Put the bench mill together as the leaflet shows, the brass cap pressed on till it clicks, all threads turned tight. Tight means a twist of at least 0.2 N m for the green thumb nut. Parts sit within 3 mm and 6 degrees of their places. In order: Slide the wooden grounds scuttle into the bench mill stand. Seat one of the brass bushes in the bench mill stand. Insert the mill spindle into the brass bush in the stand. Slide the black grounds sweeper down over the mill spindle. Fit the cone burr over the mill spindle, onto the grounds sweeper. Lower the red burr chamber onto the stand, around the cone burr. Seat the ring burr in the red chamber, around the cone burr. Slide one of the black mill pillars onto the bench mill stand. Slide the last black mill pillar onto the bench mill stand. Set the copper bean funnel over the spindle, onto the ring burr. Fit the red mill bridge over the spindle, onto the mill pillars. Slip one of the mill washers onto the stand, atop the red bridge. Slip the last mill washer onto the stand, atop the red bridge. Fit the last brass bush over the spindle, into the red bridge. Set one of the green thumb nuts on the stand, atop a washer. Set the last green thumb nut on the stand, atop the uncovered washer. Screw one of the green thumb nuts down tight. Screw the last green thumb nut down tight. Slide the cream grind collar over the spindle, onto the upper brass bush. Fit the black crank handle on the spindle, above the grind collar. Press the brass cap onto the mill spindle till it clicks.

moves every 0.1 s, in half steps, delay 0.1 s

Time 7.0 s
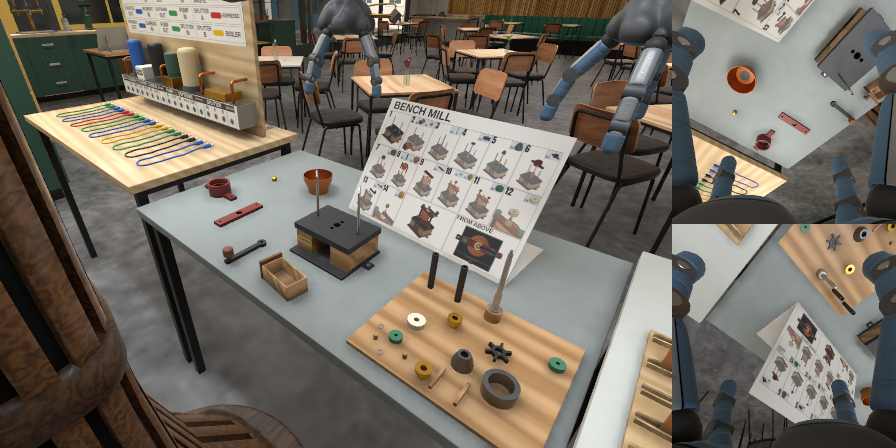C532 R607541389500600500426500567195t500390679i609500679m500609679r391500679e558477296 L504544496497600507563507423195t500610679i610500679m500390679r390500679e463489397

L495484515505516503500e493508517
L495482515507518505500e492510518
L496480514507518507500e492510518
L496480514507520507500e492508518
L495482512507522507500e489510518
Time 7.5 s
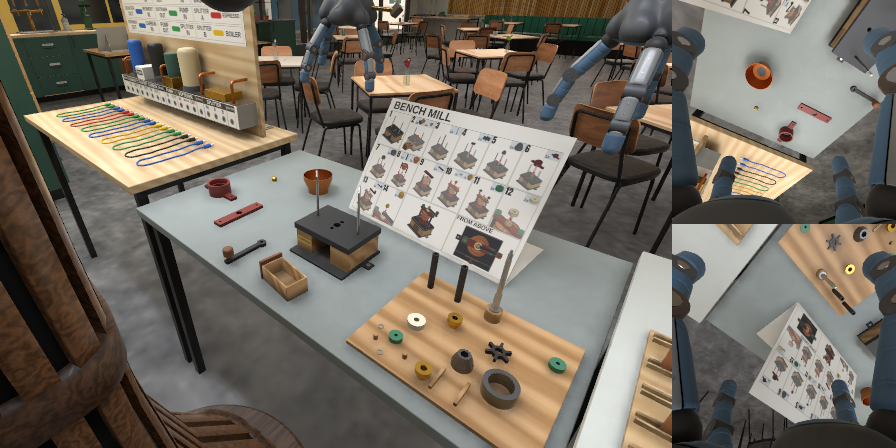C532 R607541389500600500426500567195t500390679i609500679m500609679r391500679e559477296 L504539500493599513548515414195t500610679i610500679m500390679r390500679e460492401

L495482512507522507500e488512516
L494482511507524507500e488512519
L495482510505524509500e485512519
L495484507507526510500e485512519
L494486505508528512500e483514518
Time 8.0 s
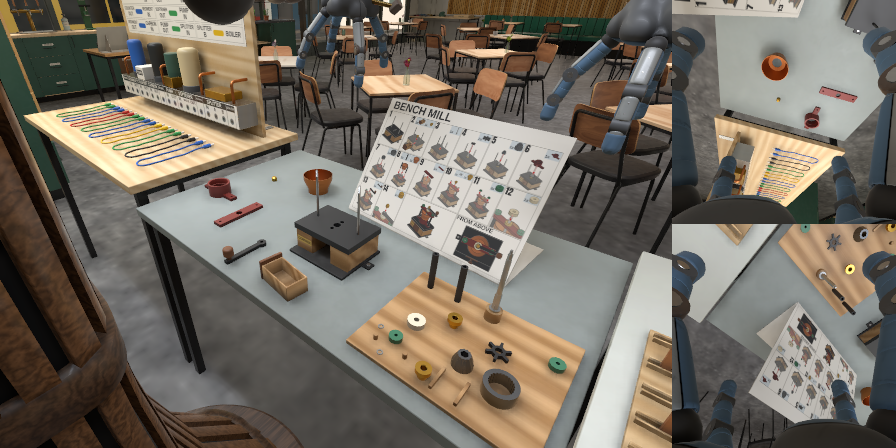C532 R607541389500600500426500567195t500390679i609500679m500609679r391500679e558477296 L503535503488597522525524406195t500610679i610500679m500390679r390500679e455496405

L497486503506528513500e483514518
L496488501505528514500e483514520
L495490497505530514500e481514517
L495492494505532517500e479514516
L495494491503532519500e478514517
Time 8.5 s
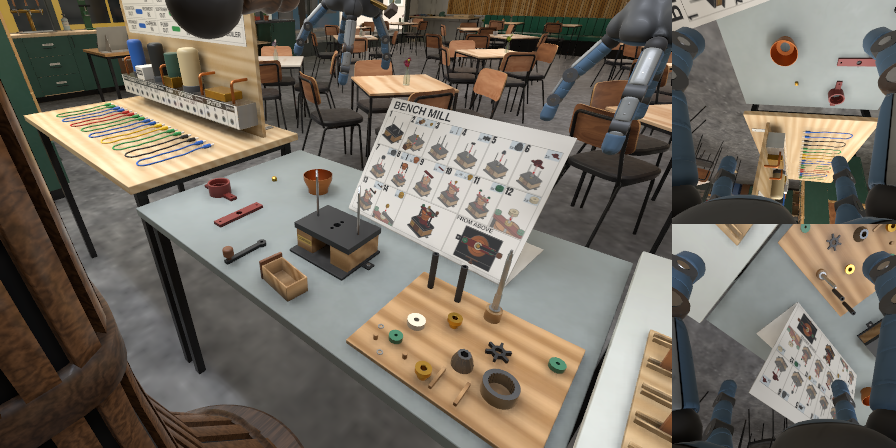C532 R607541389500600500426500567195t500390679i609500679m500609679r391500679e559477296 L503531503482593531493531405195t500610679i610500679m500390679r390500679e448501409

L492498488503534519500e476516516
L489502485503534521500e474518513
L491506484504536523500e471518513
L487514485504538526500e465518512
L481522488507542529500e458522510
